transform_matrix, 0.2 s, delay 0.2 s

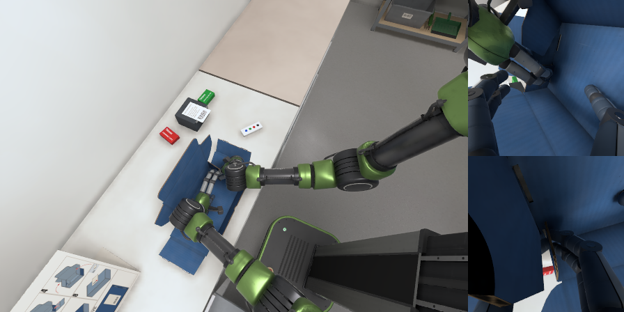R 553 -135 32, 55 4 -84, 16 98 16, 0, tips 0 -2 142, 12 11 146, -12 13 149. L 537 -54 73, 8 -85 -53, -8 52 -85, 111, tips 0 67 145, 12 -62 147, -12 -61 147. Base. Camera 323 132 903, 21 -37 -91, -90 -43 -4
right matrix: -0.822 0.158 0.547 0.553 0.217 0.975 0.045 -0.135 -0.526 0.155 -0.836 0.032; gripper: 0.000; thumb: 0.000 -0.002 0.142; index: 0.012 0.011 0.146; middle: -0.012 0.013 0.149
left matrix: -0.994 -0.079 0.080 0.537 -0.110 0.523 -0.845 -0.054 0.025 -0.849 -0.528 0.073; gripper: 0.111; thumb: 0.000 0.067 0.145; index: 0.012 -0.062 0.147; middle: -0.012 -0.061 0.147
base: 0.000 0.000 0.000

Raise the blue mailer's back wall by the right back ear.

right matrix: -0.820 0.169 0.547 0.555 0.219 0.975 0.026 -0.134 -0.529 0.141 -0.837 0.027; thumb: 0.000 0.016 0.131; index: 0.012 -0.009 0.136; middle: -0.012 -0.007 0.141
left matrix: -0.921 -0.352 0.165 0.519 -0.308 0.403 -0.862 -0.015 0.237 -0.845 -0.480 0.096; gripper: 0.126; thumb: 0.000 0.100 0.130; index: 0.012 -0.075 0.147; middle: -0.012 -0.074 0.146
